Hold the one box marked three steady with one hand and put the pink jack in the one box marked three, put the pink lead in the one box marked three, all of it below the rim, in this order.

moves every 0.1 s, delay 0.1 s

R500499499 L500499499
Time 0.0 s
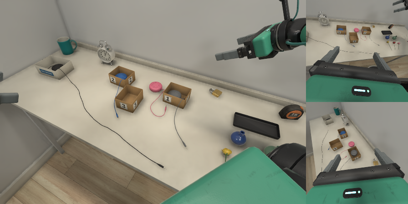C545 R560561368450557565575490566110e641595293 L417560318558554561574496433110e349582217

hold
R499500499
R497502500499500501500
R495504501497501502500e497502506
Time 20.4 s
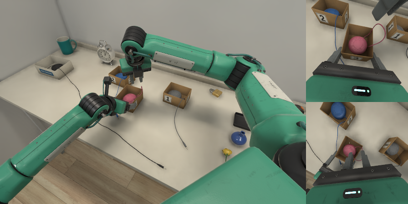C545 R482609386496595531598497521026e574578356 L468634376530564570592500460088e394613265

R504498499502510501500
hold
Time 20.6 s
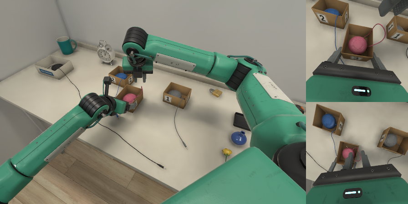C545 R485608387500594534600501500026e575579356 L468634376530564570592500460088e394613265

hold
R502506492496503506497
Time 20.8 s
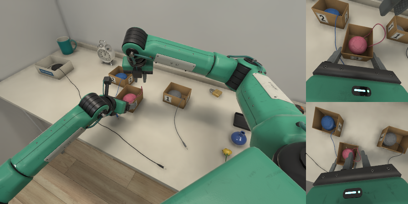C546 R485608387500594534600500498026e575579356 L468634376530564570592500460088e394613265

R504513485493507513493
R506518482491509516500
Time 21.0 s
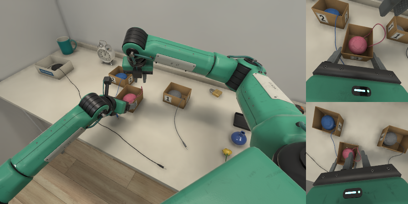C545 R485609386498595532600503496024e577580355 L468634376531564570592500460088e394613265

R504519484491509515497
R501519491494506510500
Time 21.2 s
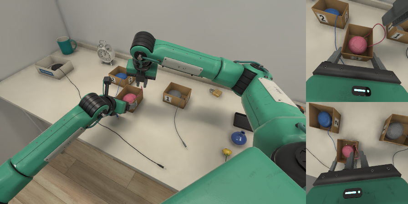C546 R487613382489596527598514489019e582583353 L468634376530564570592500460088e394613265

R499516497498502504484
R498509500
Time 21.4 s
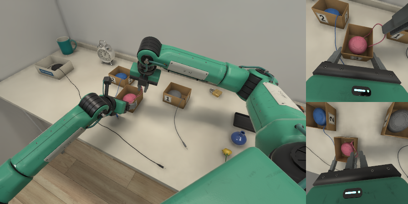C545 R487618380482596522596521483016e586586351 L468634376530564570592500460088e394613265

hold
hold
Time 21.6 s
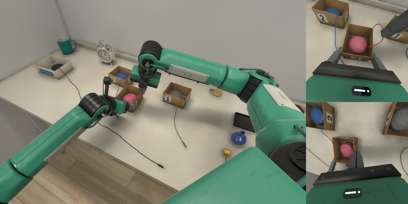C546 R487620381482596522596522483001e586587350 L468634376530564570592500460088e394613265

hold
R492498500502485501500
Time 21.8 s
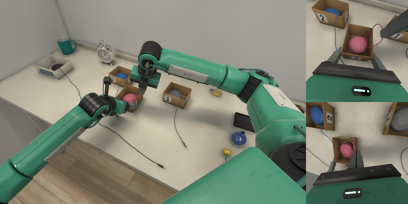C545 R487620381482596522596522483001e586587350 L468634376530564570592500460088e394613265

R484497501504470501500
R481496502505463502500
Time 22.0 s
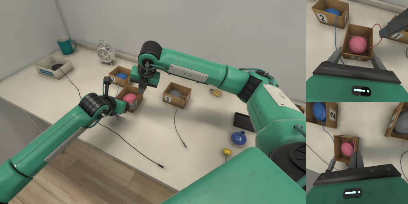C545 R485620381478595521597523497001e586587350 L468634376530564570592500460088e394613265

R481496501505462502500
R482496500505462502500
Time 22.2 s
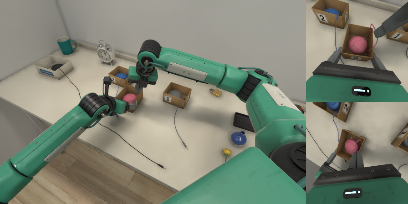C545 R481619381472594517594524524001e585587351 L468634376530564570592500460088e394613265

R482498500505462502500
R483500499505463502500
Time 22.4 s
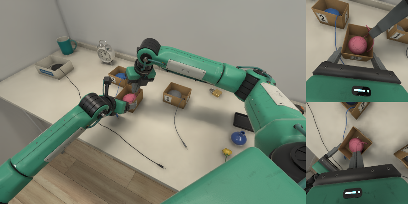C545 R477619381467593512584523550001e584587351 L468634376530564570592500460088e394613265

R483501498505463502500
R483503497505462502500
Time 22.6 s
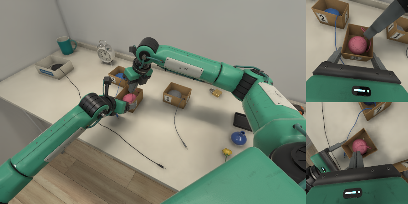C546 R473619381463593506567522571001e582587352 L468634376530564570592500460088e394613265

R484505497505462502500
R485506497505462502500
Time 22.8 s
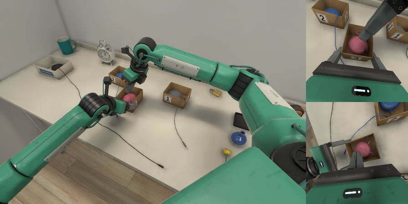C546 R470620381461592498545520587001e579587353 L468634376530564570592500460088e394613265

R486507497505463502500
R488511496504470501500
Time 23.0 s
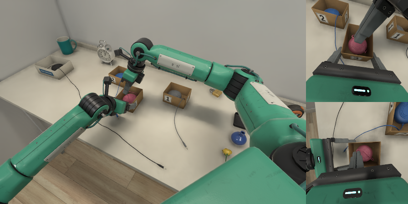C546 R467622381462592491519518597001e576587353 L468634376530564570592500460088e394613265

R491515497504478501500
R494518497502488501500
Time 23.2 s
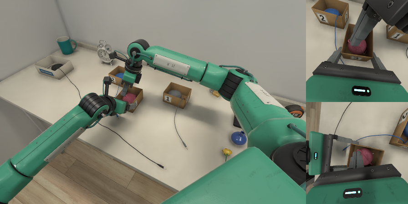C546 R465625380464592485499515599001e572588354 L468634376530564570592500460088e394613265

R497519497
R499512498500499500500
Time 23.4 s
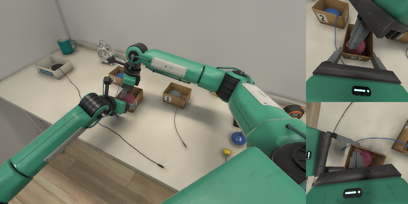C546 R464629380464592484492514599001e570589354 L468634376530564570592500460088e394613265

R500504499
hold
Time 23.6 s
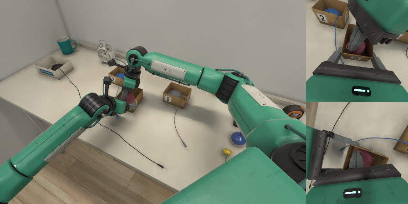C546 R464631380464592483491514599001e570591353 L468634376530564570592500460088e394613265

hold
hold
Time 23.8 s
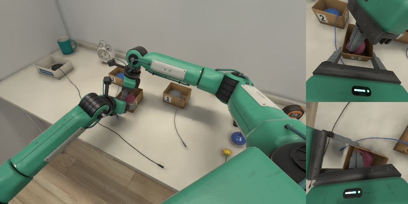C546 R464631380464592483491514599001e570591353 L468634376530564570592500460088e394613265

R500499499501500500511
hold
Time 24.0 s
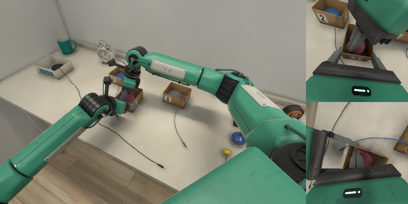C546 R464631380464592484491514599001e570591353 L468634376530564570592500460088e394613265

R500499499500500500500
hold
